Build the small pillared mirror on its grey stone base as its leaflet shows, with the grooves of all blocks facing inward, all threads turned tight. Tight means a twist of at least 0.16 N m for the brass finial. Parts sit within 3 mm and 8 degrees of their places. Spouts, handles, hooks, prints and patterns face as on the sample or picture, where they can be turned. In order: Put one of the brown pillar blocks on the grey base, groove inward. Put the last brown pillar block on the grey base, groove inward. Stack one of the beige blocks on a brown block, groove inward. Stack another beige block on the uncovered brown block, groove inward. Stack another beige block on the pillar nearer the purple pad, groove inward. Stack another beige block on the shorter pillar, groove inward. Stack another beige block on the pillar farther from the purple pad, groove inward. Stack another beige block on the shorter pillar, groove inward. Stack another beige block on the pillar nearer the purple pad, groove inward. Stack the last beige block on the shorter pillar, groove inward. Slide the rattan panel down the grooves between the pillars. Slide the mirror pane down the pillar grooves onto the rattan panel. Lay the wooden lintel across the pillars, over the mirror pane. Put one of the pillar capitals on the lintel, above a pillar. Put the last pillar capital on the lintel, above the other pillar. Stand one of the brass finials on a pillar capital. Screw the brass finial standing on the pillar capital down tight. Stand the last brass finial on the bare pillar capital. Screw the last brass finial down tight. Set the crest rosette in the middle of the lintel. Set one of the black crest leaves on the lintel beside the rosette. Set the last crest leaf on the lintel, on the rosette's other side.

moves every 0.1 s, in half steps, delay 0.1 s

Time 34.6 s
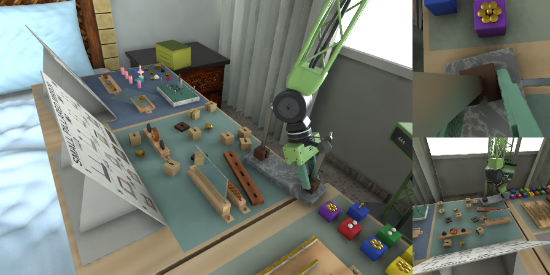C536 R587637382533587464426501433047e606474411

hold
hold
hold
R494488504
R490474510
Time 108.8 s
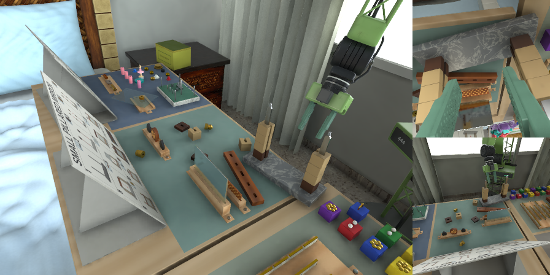C536 R583615414463586465569499427049e639449435

R463530543504476498500
R460526533504470496500
R458524531504466496500
R454524529504464498500
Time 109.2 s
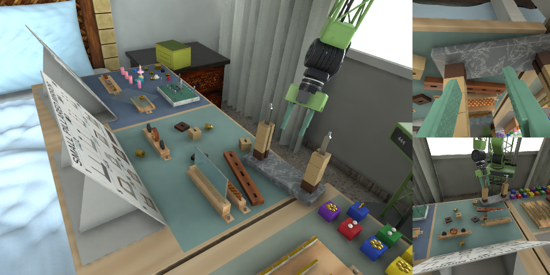C536 R575621423474588460583499444049e629456443

R452524525504464500500
R450524521502464500500
R448524519500464500500
R448524521500464500500
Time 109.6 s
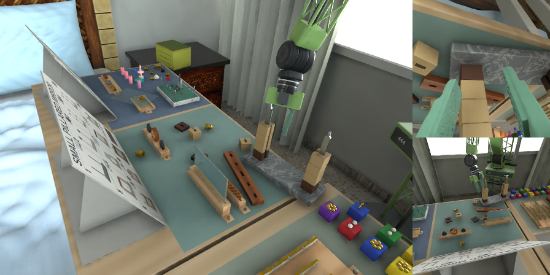C536 R565625427485588456594500466049e621462447

R448522523498464502500
R450520525496464502500
R450520527494464500500
R454518529494468500500
